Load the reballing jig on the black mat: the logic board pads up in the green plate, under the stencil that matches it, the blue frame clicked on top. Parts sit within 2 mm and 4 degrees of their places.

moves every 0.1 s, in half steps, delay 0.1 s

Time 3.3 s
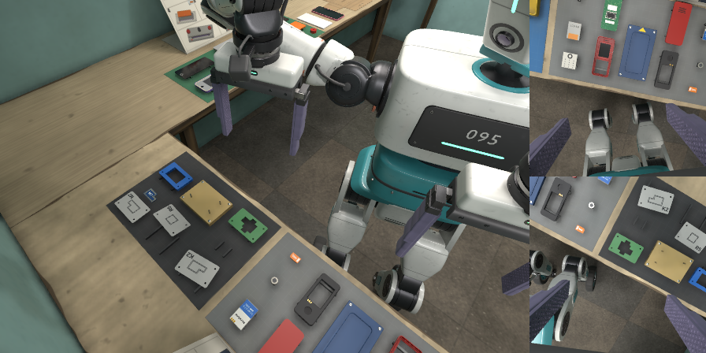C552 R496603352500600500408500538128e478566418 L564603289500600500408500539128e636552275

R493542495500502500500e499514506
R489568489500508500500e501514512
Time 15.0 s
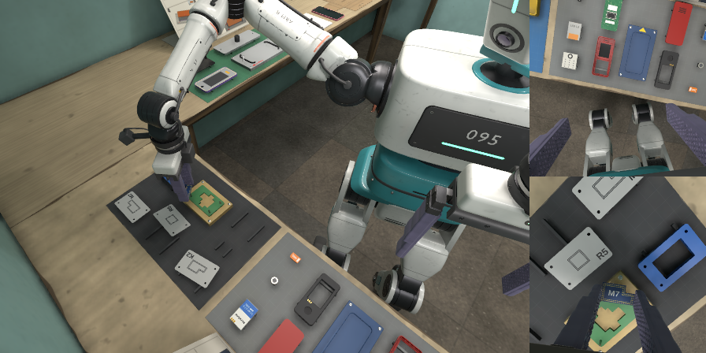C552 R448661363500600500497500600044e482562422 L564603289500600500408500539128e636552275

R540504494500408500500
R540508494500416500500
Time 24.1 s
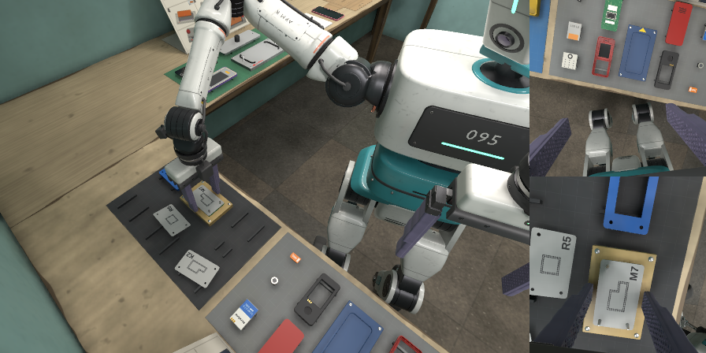C552 R458668361500600500567500574066e482560421 L564603289500600500408500539128e636552275

R498490502
R494474505
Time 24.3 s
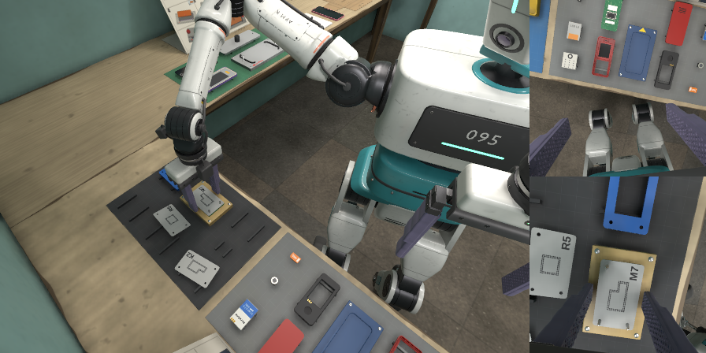C552 R458667361500600500567500574066e482560421 L564603289500600500408500539128e636552275

R478468518500502500500
R454476541
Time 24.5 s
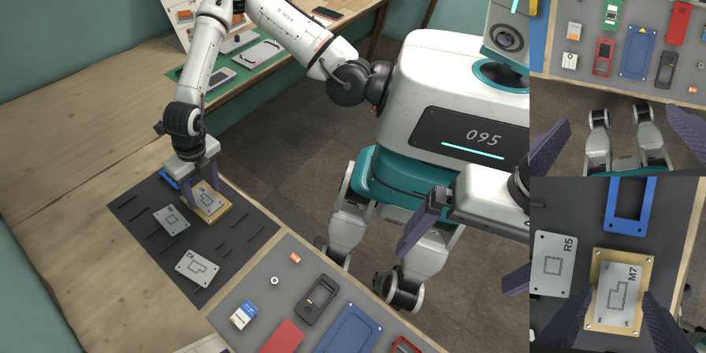C552 R457664362500600500568500574066e483559421 L564603289500600500408500539128e636552275

R436488559500502500504
R428496566
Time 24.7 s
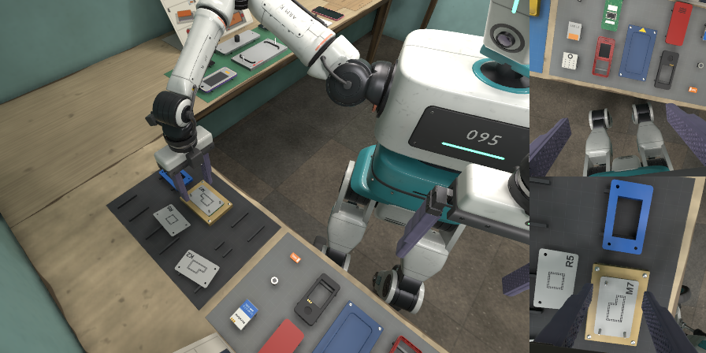C552 R451662367500600500568500573066e485558423 L564603289500600500408500539128e636552275

R428502566
R432508561
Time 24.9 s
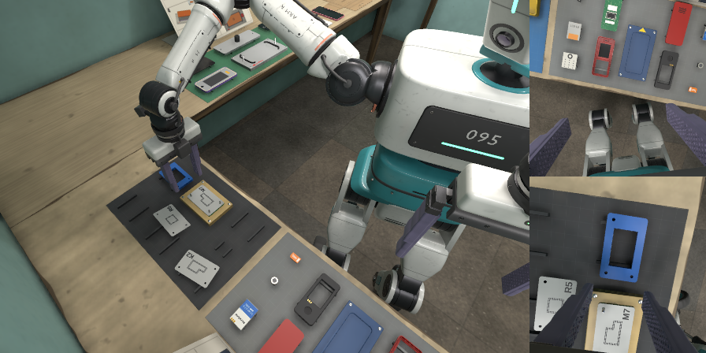C552 R443662374500600500569500573070e486558425 L564603289500600500408500539128e636552275

R449514547
R472524525
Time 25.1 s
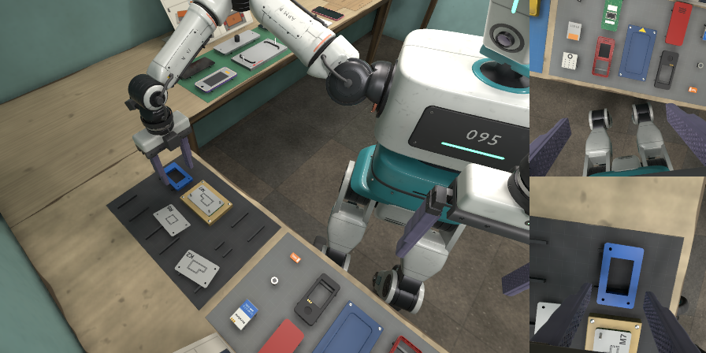C552 R436663381500600500568500573070e486560426 L564603289500600500408500539128e636552275

R489522509502502502500
hold
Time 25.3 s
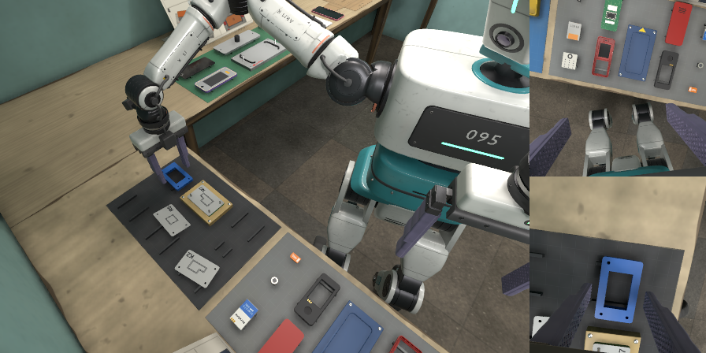C552 R434666382500600500569500573070e485561425 L564603289500600500408500539128e636552275

R500502502
R500500500500500500500
